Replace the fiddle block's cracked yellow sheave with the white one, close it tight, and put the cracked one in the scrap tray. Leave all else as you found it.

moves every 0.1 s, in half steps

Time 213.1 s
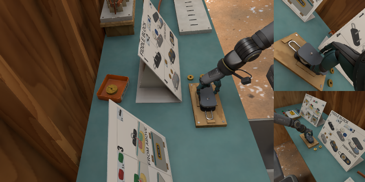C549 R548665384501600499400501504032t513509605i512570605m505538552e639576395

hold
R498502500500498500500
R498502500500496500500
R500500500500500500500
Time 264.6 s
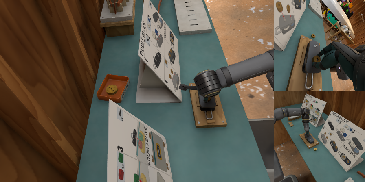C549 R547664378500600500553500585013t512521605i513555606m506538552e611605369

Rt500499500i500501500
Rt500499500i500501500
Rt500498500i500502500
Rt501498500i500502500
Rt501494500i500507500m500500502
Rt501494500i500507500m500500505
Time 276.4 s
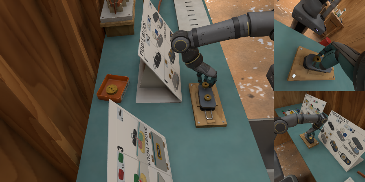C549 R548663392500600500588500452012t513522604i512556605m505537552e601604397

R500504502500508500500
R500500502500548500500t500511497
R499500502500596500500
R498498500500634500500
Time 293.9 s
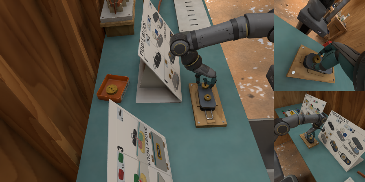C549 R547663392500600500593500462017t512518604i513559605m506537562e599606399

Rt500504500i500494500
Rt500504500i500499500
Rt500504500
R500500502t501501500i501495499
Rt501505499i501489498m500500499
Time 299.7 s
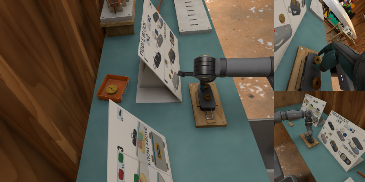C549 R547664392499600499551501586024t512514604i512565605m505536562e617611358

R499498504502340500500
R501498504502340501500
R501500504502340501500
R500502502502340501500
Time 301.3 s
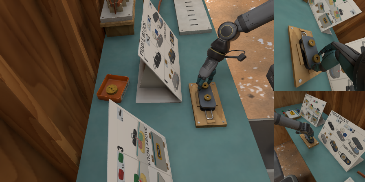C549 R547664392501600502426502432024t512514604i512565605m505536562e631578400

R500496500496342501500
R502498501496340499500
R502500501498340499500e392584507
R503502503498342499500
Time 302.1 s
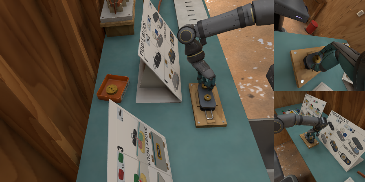C549 R547664392500600500554500416024t512514604i512565605m505536562e606597402

hold
R500500500
hold
hold
R500500500
R500500500
hold
R500500500
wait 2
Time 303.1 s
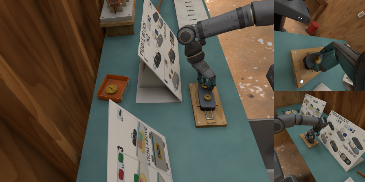C549 R547664392500600500555500416024t512514604i512565605m505536562e605597402

R500500500500494500500
R500500502500488500500t500503500i500497500
R499500502500488500500t500505500i500495500
hold
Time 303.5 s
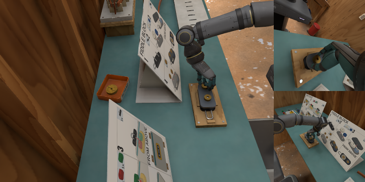C549 R547664392500600500559500419020t512517604i512562605m505536562e605598402

R500498502500496500500t500504500i500495500
R500498500t500504500i500495500
Rt500504500i500495500
Rt500504500i500495500
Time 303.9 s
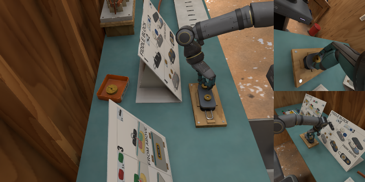C549 R547664392500600500560500420014t513521604i513558606m505536562e604598402

Rt500504500i500501500
Rt500501500i500497500
Rt500505499i501492498m500500499
Rt501510497i502487496m500500497
Rt501511497i502486496
R500500502500508500500t501512497m500500497
R499498502500548500500m500500497
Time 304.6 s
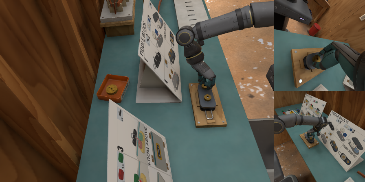C549 R547664392500600500559500419011t513523604i513556605m505536559e605598402

R499498502500596500500
R499498502500634500500m500500497
R499498502500652500500
R499498502498660500500e604420486
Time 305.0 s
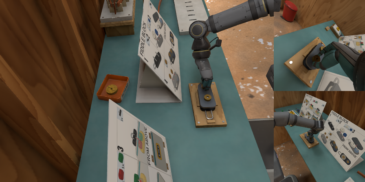C549 R547664392500600501506501400011t513523604i513556605m505537556e614589403

R499498502498660500500m500500498
R500500502498662500500
R501500504500658500500
R501500504500638500500
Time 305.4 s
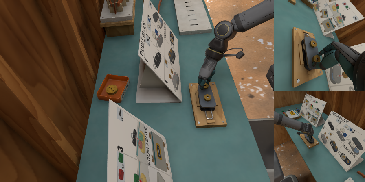C549 R547664392501600500421501439012t512522605i513555605m505537554e631578400

R499500504500614502500m500501499
R499500504500594502500
R499500502500586502500
R498500500500584502500
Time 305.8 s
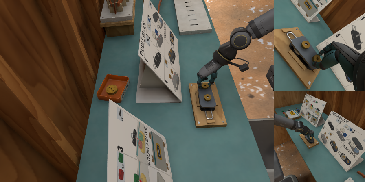C549 R548664392501600500401501488012t513523604i513556605m505537553e639576397

R498500500500584502500e512510418
R496500501502586501500
R497498503502596501500
R497496503504618501500
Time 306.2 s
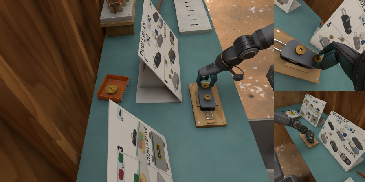C549 R548664392501600498406502535012t512522604i513556605m505537553e640578384

R497496503504638501500
R497496503504654501500
R498498500504660501500
R498498500504662499500
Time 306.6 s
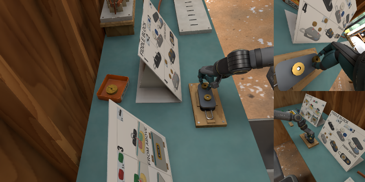C549 R547664392499600498461501592013t512521605i513554605m505537553e637594359

R500500500502662500500
R500502502501662498500t504514496i501490497
R502504501501662496500
R502504500501660496500
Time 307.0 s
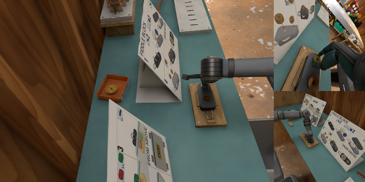C549 R547664392498600499535501594012t512521604i513555605m505537553e619610357

R502502501500638494500
R502502501499594494500
hold
hold
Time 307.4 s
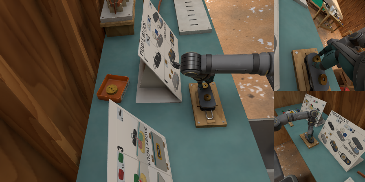C549 R547664392499600500582500557012t512522604i512556605m505537553e606617367

hold
hold
Rt503510498i502491498
Rt501504499i500496499
Rt500499500i500501500
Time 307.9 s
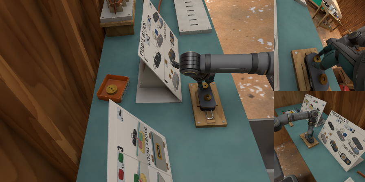C549 R547664392500600500584500555012t512522604i513556605m505537553e605617368

Rt500499500
R500498502500500500500t500498500i500501500
Rt500498500i500502500
Rt500495500i500505500m500500501
R500500502t501494500i500507500m500499505
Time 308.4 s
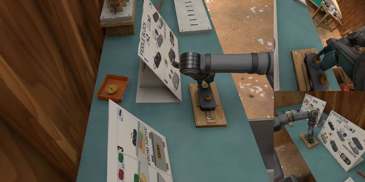C549 R547664392500600500584500555019t511518604i512561605m505537553e605617368

Ri500505500m500498506
Rm500499506
Rm500500505
hold
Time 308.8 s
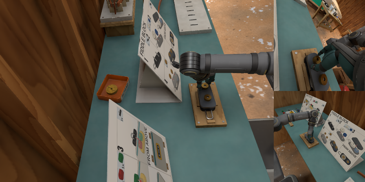C549 R547664392500600500584500555024t512514604i512564605m505536561e605617368

R500498502500494500500
R500500502500458500500
R499498502500410500500m500500501e563474439
R500498502500370500500
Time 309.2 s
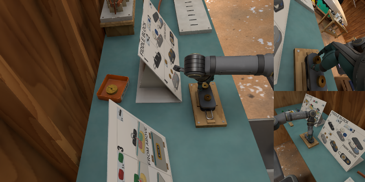C549 R547664392500600499567501574024t512514604i512564605m505536562e608615365

R501498504500350500500
R501498504502342500500
R501498504502340501500
R501498504502340501500
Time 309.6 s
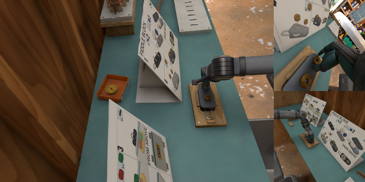C549 R547664393500600499490501600024t512514604i512564605m505536562e626604355

R501500504502340501500
R500502502502340501500
R500504500502342501500
R500504498500358502500
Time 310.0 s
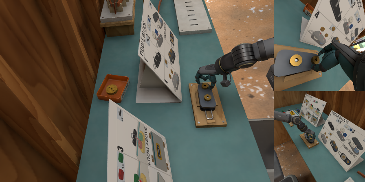C549 R547664393501600500419501558024t512514604i512564605m505536562e639586367

R500502498500380502500
R498498499499398502500e499452641
R498494499499408502500
R498492500499412502500
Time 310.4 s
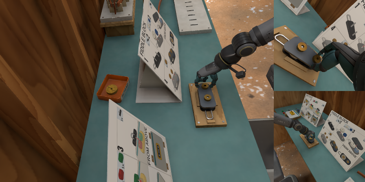C549 R547665393502600500401502511024t512514604i512564605m505536562e639577389

R499492502499414502500
R496492501499414502500i501500500
R496492499499404502500
R495494497496382501500
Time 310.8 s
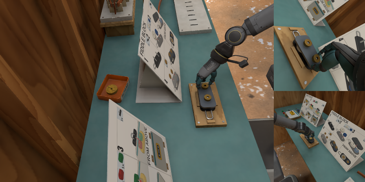C549 R547664393501600501409502459024t512514604i513564605m505536562e637576399

R497496497496360501500
R498498499496346501500e401546515
R500498500496342501500
R502500500496340501500
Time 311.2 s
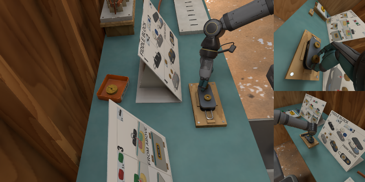C549 R547664392500600501467501406024t512514604i513564605m505536562e624582402

R504500501498340499500
R505502503500340498500
R503502503500368498500
R503502503500414498500
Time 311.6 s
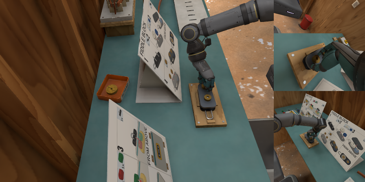C549 R547664392499600500545500411024t512514604i513564605m505536562e608594403

R501500504500458498500
hold
hold
hold
Rt500503500i499497500
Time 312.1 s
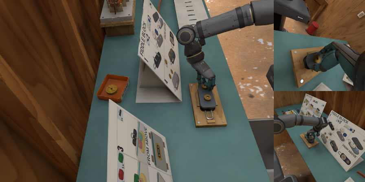C549 R547664392500600500555500417024t512514604i513564605m505536562e605597403

Rt500505500i499495500
Ri500495500
Rt500504500i500495500
Rt500504500i500495500
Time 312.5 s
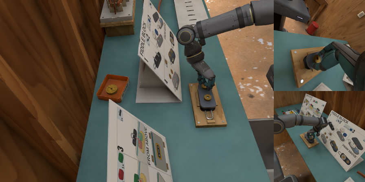C549 R547664392500600500555500416016t513519604i513559605m505536562e605597403

Rt500504500i500495500
Rt500504500i500499500
Rt500504500
Rt500499500i500498499
Rt500503499i501492498m500500499
Rt501508498i502487497m500500498
Rt501512497i502485496m500500497
R500500502500508500500m500500497
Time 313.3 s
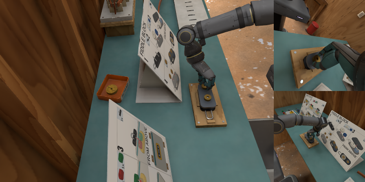C549 R547664392500600500555500416012t513522604i513557605m505536561e605597403

R500500502500548500500m500500497
R498500500500594500500m500500497e553444497
R498498500500634500500
R498498500500652500500m500500497
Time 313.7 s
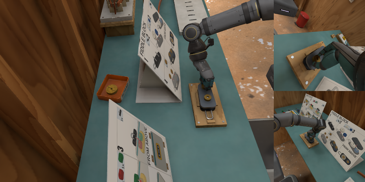C549 R547664392500600500521500402011t513522604i513556605m506536557e611591403

R499498502500660500500
R499500502500662500500
R499500504500662500500i502489497m500500498
R501500504500658500500
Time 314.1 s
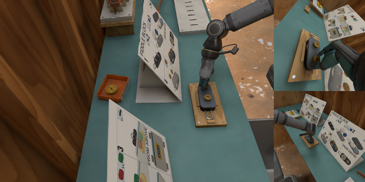C549 R547664392501600501439501421012t513521604i513555605m506536555e627579401

R501500504500638502500
R501500504500616502500e557484473
R499500502501596504500t503512497m500501499
R498500500500588502500
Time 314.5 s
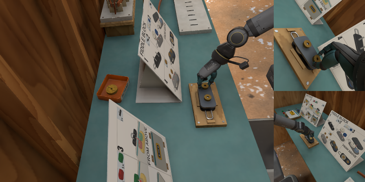C549 R548664392501600500402501478011t512523604i514556605m506537553e638576397

R498500500500586502500
R498500500500586502500e512520392
R496498501502588501500
R497496503504602501500
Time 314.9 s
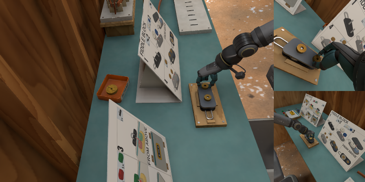C549 R548665392501600498402502519012t513523604i514556605m506537553e640577384

R497496503504624501500e495594326
R496496501504644501500
R496496501504654501500
R498498500504660499500
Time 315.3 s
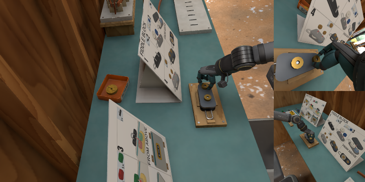C549 R547664392500600498442502582012t513521604i514555605m506537553e638593360

R498500500504660499500
R500502500503662497500
R500502500503662495500
R502502501503632495500
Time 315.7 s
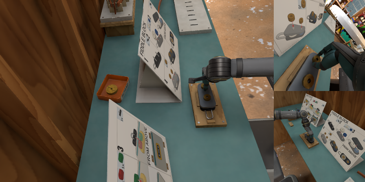C549 R547664392498600499525502597012t512521604i514555605m506537553e621609355

R502502501503584495500
hold
Rt505513497i501489497
hold
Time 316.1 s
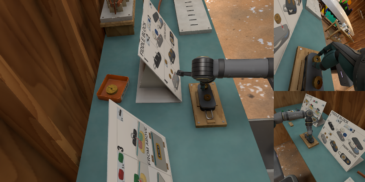C549 R547664392499600500558500582012t512521604i514555605m506537553e613614360

hold
Rt503509498i501492498
Rt500503500i500498500
Rt499499500i500501500
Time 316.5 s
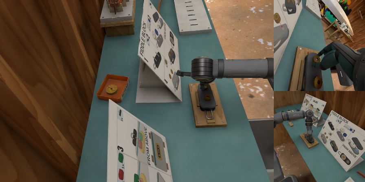C549 R548664392500600500558500582012t513521604i513555605m506537553e612614360

Rt499499500i500501500
Rt500498500i500502500
Rt501498500i501502500
Rt501494500i501506500m500500502
Ri500506500m500500505
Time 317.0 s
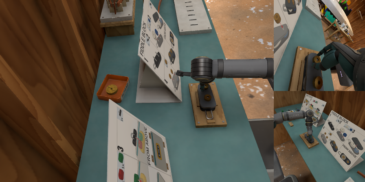C549 R547664392500600501558500582018t512518605i514559606m506537553e612615360

hold
Rm500500505
Ri499501500m500500505
hold
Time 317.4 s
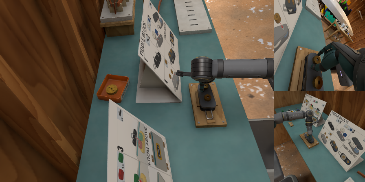C549 R547664392500600501558500582024t513514605i513564606m506537559e612615360

hold
Rm500500501
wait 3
Rm500500501
hold
R499498504
hold
hold
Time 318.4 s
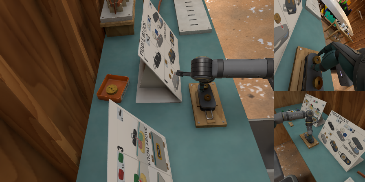C549 R547664392500600501558500582024t513514605i512564606m506537563e612615360

R500500502498500500500
hold
hold
R500478502500494506500
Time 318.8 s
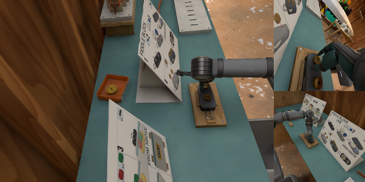C549 R547664392500600500558500582024t513514605i512564606m506537563e612614360

R502462501502486514500
R505460503502470531500
R509474502503456545500e608452446
R509490504504444555500
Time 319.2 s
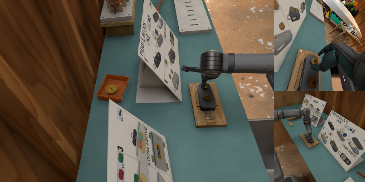C549 R547659393487599500547506588024t513514605i512564606m506537563e621609356

R509498504503440561500
R510500506503438561500
R510502506504438563500
R510502506506438563500
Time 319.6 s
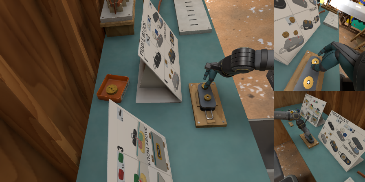C549 R548659393458590491512515598024t513514605i512564606m506537563e641601350

R508504506504438563500
R506504509504438563500
R505506511504438563500
R505516511505444559500
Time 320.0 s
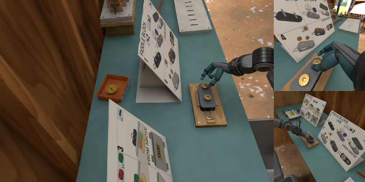C549 R548659393438575477479512597024t513514605i512564606m506537563e654590358

R504524507505450552500
R504530501502464539500
R501530498
R501524496499490511500
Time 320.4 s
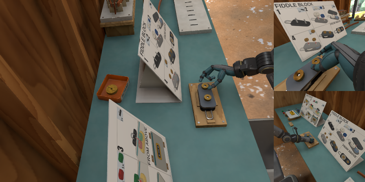C549 R548663393428557460452500588024t513514605i512564606m506537563e646580374

hold
hold
hold
R499500502
hold
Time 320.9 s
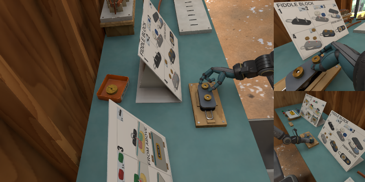C549 R548665393428556459451500587024t513514605i512564606m506537563e643581373

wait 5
R500500500500496500500
R500500498500492500500
R501500498500492500500
hold
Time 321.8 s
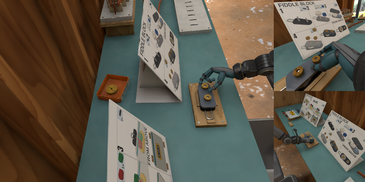C549 R548665393429556458449500586024t513514605i512564606m506537563e643580375

R500500500
R499500502500498500500
hold
hold
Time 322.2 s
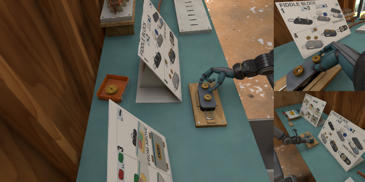C549 R549665393430556456447500585024t513514605i512564606m506537563e643580376

hold
hold
Rt500506500i500493500
Rt500512500i500488500
Rt500512500i501488500
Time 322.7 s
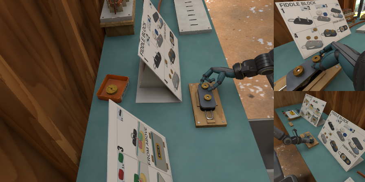C549 R548665393430556456447500585017t513518605i512559606m506537563e643580376

Rt500507500i500493500
Rt501509497i502488496m500500499
Rt503530487i506469485m500500497
Rt507545473i511456469
Rt508549466i512455463m500500497
